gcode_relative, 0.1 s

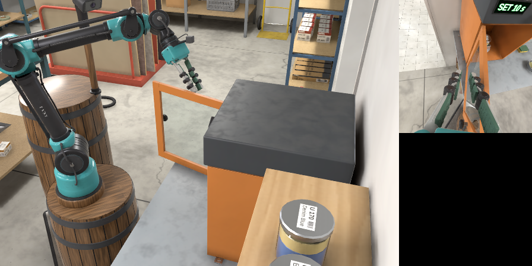R 435 401 1236, 58 27 -77, 42 -91 0, 20. Camera 1554 -138 1860, -75 37 -55, 45 89 -1

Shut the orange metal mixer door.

G91 G1 X7.6 Y-13.1 Z0.3 A-0.1 B0.0 C0.5 S20.4
